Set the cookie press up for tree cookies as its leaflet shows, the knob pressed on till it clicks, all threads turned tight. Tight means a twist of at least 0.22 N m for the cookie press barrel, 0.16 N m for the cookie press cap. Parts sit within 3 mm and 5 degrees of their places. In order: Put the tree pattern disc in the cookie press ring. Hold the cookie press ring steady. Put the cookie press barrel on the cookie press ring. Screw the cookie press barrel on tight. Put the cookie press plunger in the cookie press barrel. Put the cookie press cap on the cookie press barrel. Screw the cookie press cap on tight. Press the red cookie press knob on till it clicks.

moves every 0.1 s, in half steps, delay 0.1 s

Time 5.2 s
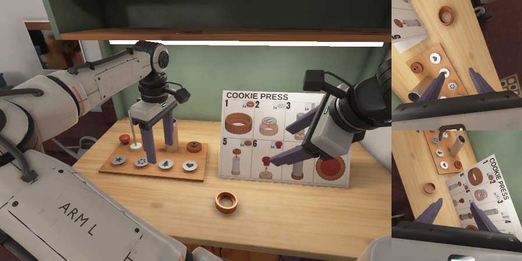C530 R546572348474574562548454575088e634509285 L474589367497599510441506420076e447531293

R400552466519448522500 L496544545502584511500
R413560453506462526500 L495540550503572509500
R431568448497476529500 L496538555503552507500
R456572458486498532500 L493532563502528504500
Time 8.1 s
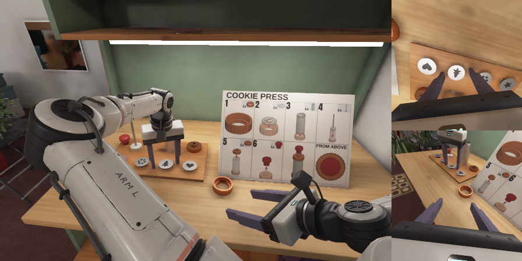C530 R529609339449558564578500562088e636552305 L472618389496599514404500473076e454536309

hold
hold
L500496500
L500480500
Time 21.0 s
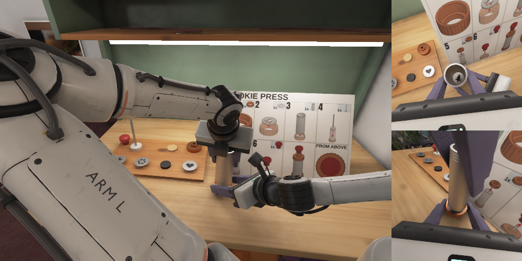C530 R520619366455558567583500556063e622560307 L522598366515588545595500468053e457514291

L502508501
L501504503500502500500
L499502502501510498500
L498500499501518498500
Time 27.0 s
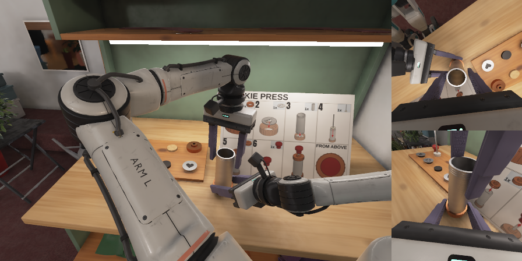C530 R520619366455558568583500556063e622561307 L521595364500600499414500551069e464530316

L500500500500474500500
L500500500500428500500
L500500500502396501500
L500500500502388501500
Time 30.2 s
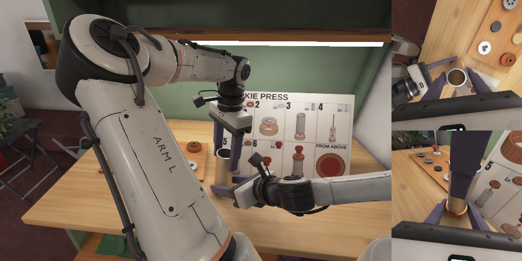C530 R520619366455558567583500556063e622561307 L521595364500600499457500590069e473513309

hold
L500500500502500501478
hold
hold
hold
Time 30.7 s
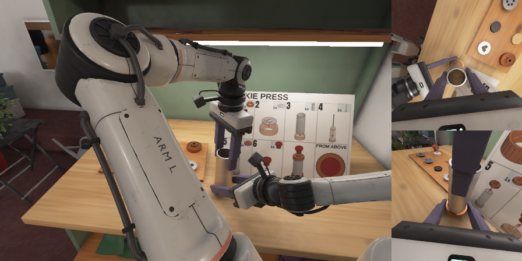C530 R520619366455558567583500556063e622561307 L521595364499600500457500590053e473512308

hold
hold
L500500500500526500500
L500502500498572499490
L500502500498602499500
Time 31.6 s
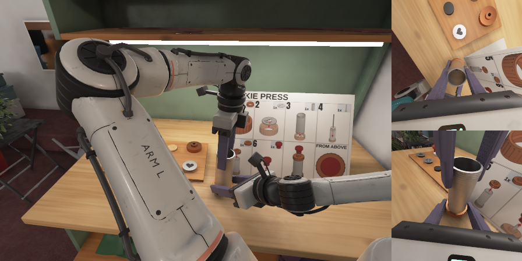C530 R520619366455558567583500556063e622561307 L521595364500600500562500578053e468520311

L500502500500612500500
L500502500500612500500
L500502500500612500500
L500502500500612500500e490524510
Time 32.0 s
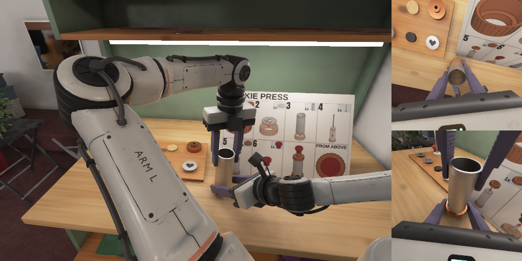C530 R520619366455558567583500556063e622561307 L521595364500600500600500503053e466524313

L500502500500612500500
L499502502500612500500
L500502500500612500500
L500502500500612500500
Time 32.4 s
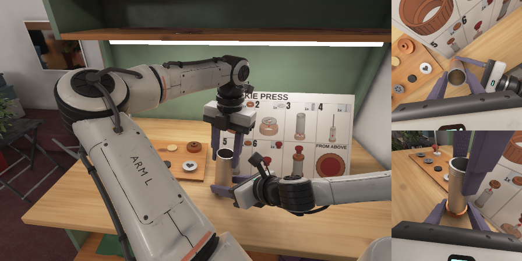C530 R520619366455558567583500556063e622561307 L521595364501600500567499426053e464528314

L500502500502612501500e497518508
L500502500502612501500
L501502503500612500500
L501502503500612500500
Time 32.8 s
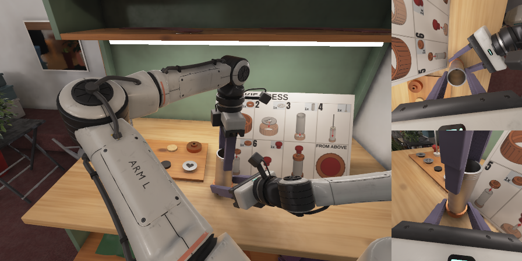C530 R520619366455558567583500556063e622561307 L521595364501600499488499401053e464531316

L500502500502612501500
L500502500503612499500e498500499
L500502500500612500500
L502502501500612500500
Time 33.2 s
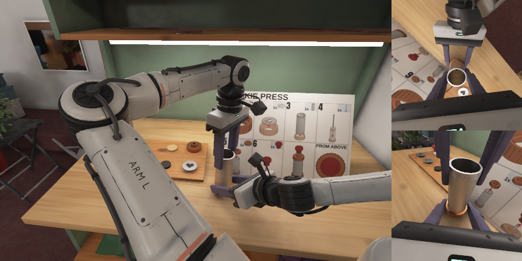C530 R520619366455558568583500556063e622561307 L521595364500600499417500445053e464532316

R500500500500500500500 L500502500500612500500e500498500
L500502500501612498500
L500502500501612498500
L500502500500586500516
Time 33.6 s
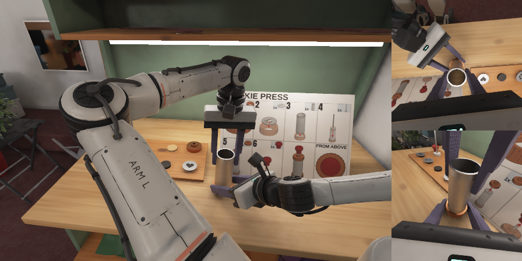C530 R520619366455558568583500556063e622561307 L521595364500600500404500528053e463533316

L500502500500542500500
hold
hold
hold
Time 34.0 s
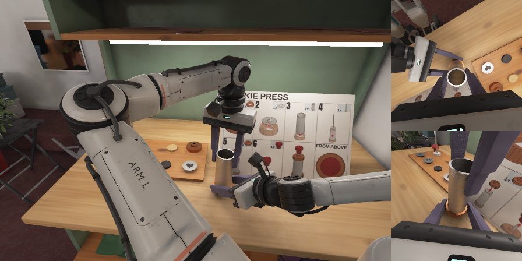C530 R520619366455558568583500556063e622561307 L521596364500600500411500545069e463533317

hold
L502498501500476500500
L502498501500432500500
L500500500500404500500
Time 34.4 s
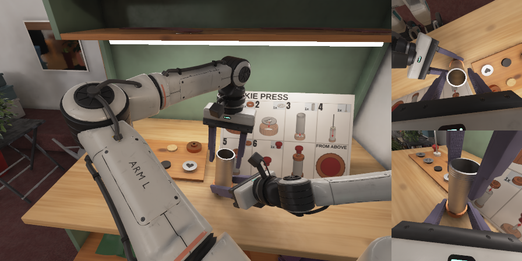C530 R520619366455558568583500556063e622561307 L521596364500600500402500522069e464532316

L500500500500396500500e501492496
L500500500500396500500
L500500500502396501500
L500498500502396501500
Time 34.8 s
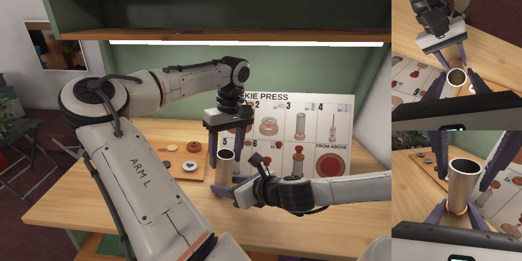C530 R520619366455558568583500556063e622561307 L521596364500600500416500445069e464529315

L500498500500396500500
L500500500500396500500e502492497
L500500500500396500500
L500500500500396500500
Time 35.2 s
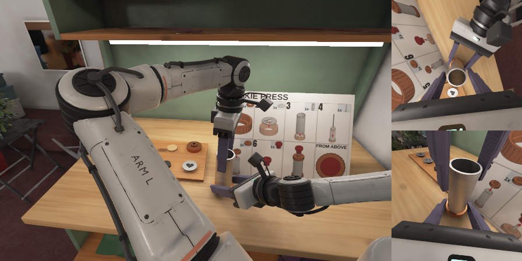C530 R520619366455558568583500556063e622561307 L521596364500600500482500402069e465527314

L500500500500396500500
L500500500500396500500
L500500500500396500500
L500500500500396500500
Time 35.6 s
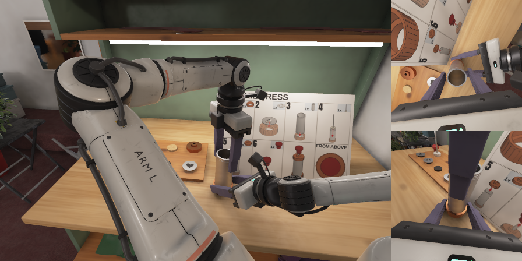C530 R520619366455558568583500556063e622561307 L521596364500600500558500419069e467522312

L500500500500396500500
L500500500500396500500
L500500500500396500500
L500500500500396500500e509486494
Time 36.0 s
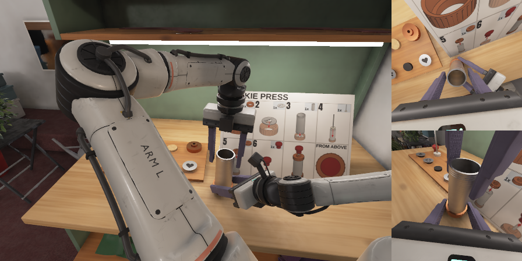C530 R520619366455558568583500556063e622561307 L521596364500600500599500486069e469517310

L500500500500396500500e500500500
L500500500500396500500
L500500500500396500500e499502502
L502498501500420500478
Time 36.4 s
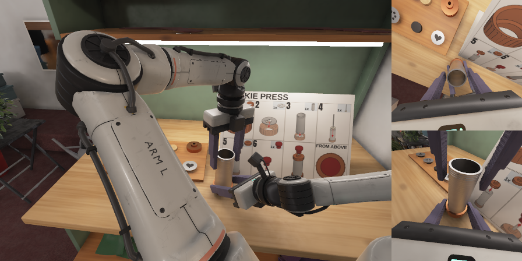C530 R520619366455558568583500556063e622561307 L521595364500600500579500561069e470517310

L499500502500464500500
L500500500
hold
hold
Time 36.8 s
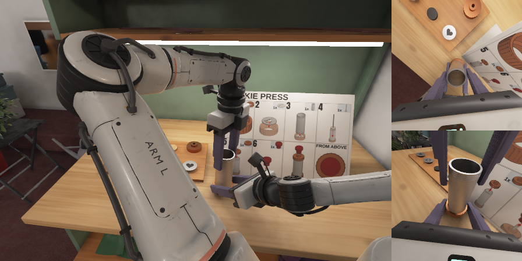C530 R520619366455558568583500556063e622561307 L521596364499600500568500573053e470517310

hold
L500500500500524500500
L500500500501570498492
L500500500501600498500
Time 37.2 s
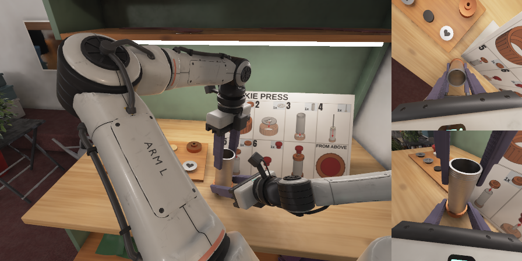C530 R520619366455558568583500555063e622561307 L521596364500600500584500554053e469518311

L500500500500608500500
L502500501500608500500
L500500500498608499500
L500500500498608499500
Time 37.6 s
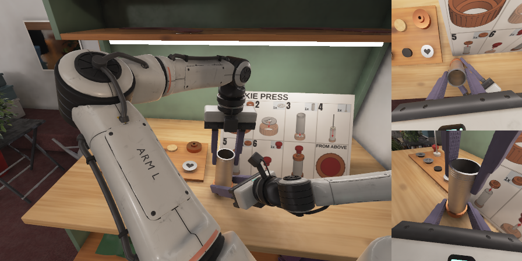C530 R520619366455558567583500556063e622561307 L521596364500600500596500474052e467523313

L500500500500608500500e489526509
L500500500500610500500
L500500500500610500500
L500500500500608500500
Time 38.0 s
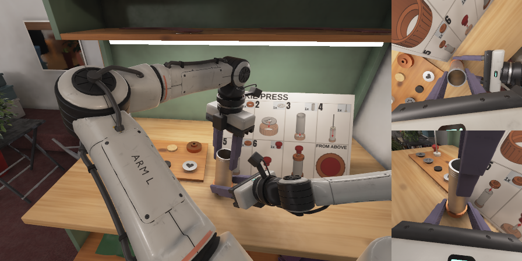C530 R520619366455558567583500556063e622561307 L521596364500600500545500411052e465527314

L500500500500608500500
L500500500500610500500
L500500500500610500500
L500500500500608500500e497518508
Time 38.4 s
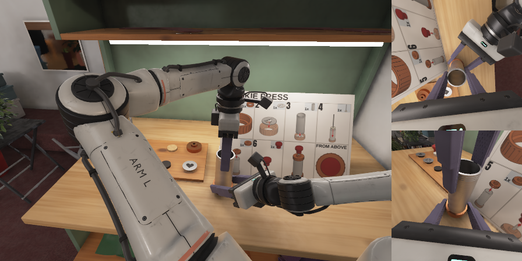C530 R520619366455558567583500556063e622561307 L521596364501600500463500407052e464530315

L500500500500608500500
L499500502500610500500
L499500502500610500500e502498501
L499500502500606500500
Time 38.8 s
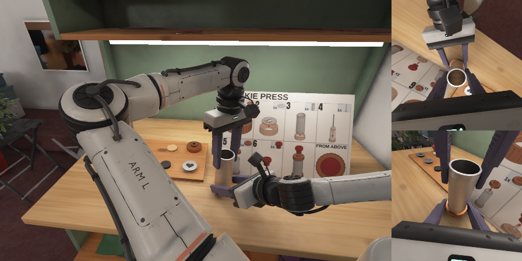C530 R520619366455558567583500556063e622561307 L521596364501600499406500466052e463532316

L500500500502604501500
L500500500502584501500
L500500500500550500500
L500500500500532500500
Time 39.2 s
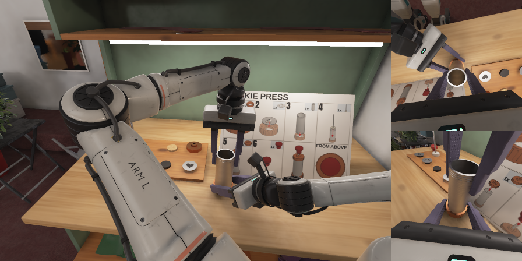C530 R520619366456558569584500554063e621561306 L521596364500600500403500523053e463533316

L500500500500526500500
L498500499500518500500
hold
hold
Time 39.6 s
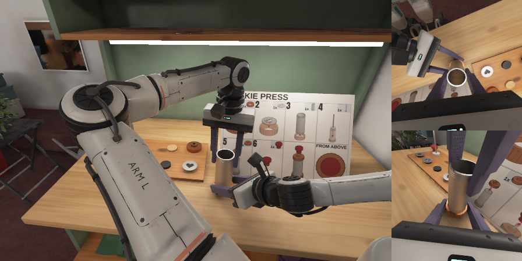C530 R520619366456558568584500554063e621561306 L521596364501600500406501534053e463533316

L500500500499504502520
hold
hold
hold
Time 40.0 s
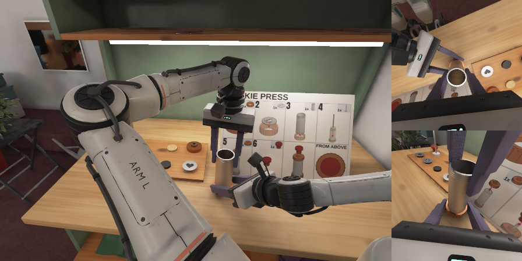C530 R520619366455558568584500555063e621561307 L521596364500600499406500534053e463533317

hold
hold
L500494500
L500456500
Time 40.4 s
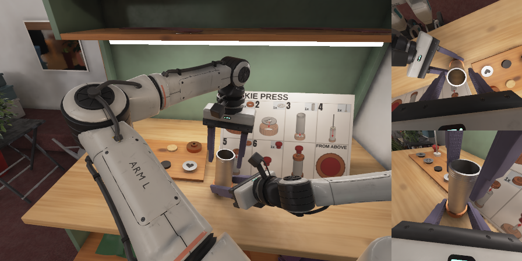C530 R520619366455558568583500556063e622561307 L521595364500600499406500535073e463533317

L500418500500496500500
L500426500502468501500
L499456502502438501500
L494478506503418502500e504486493
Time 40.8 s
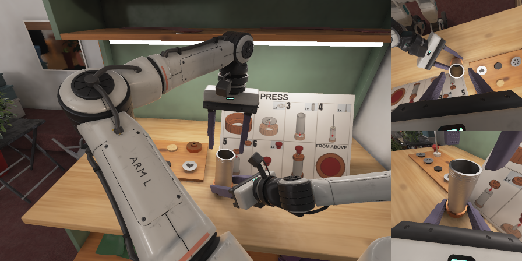C530 R520619366455558568583500556063e622561307 L521581364500600500401500512073e466527315

L487490508504408501472e500490493
L473492518509404501500e492492487
L459490525514404500500
L444490532518404498500
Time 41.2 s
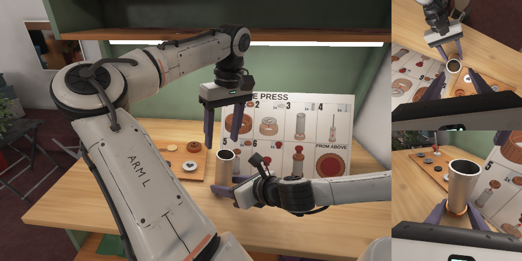C530 R520619366455558568583500556063e622561307 L515579368497600506418501443073e464525312

L431488538521404497500
L424488541522406496500
L426488542524408492500
L427486540525408488500e471516478
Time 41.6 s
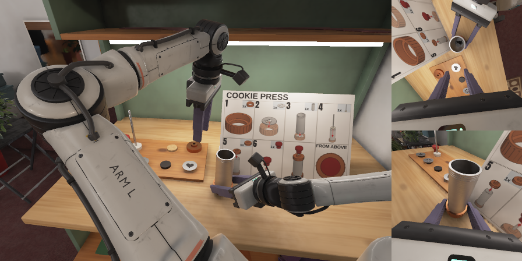C530 R520619366455558568583500556063e622561307 L499576376492598519478517404045e458525306

L425486539527408485500e470520480
L424486541527408482500e473518479
L427486540529410479500
L427486540530412477500
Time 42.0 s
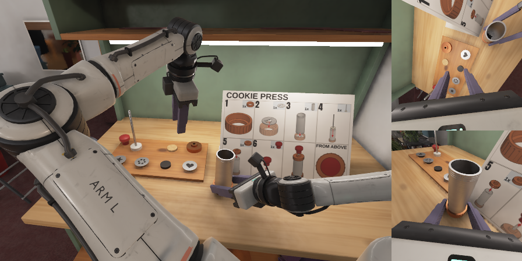C530 R520619366455558568583500556063e622561307 L482573385488594533547534419045e452530302

L426486542531412472500
L427486540533414469500
L427486540534416468500
L427486540535418463500
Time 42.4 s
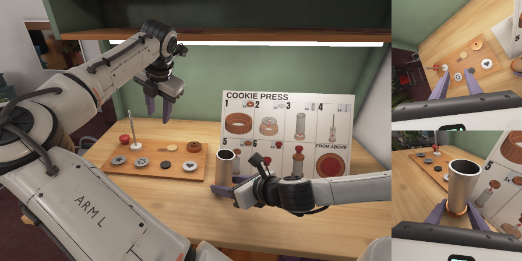C530 R520619366455558568583500556063e622561307 L466570394483587546592531476045e448534298

L427486540534420460500
L428492543532428464500
L430498547527440470500e497516508
L434510552516456484500
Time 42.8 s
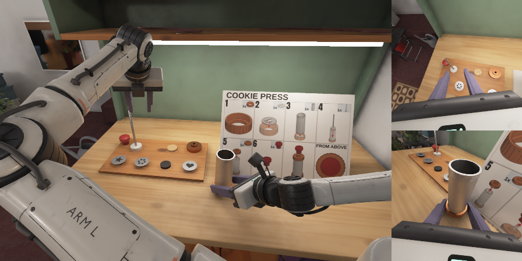C530 R520619366455558568583500556063e622561307 L449568403478580555594503534045e446538298

L441520552505472496500
L466512532502488501500
L490504510
hold
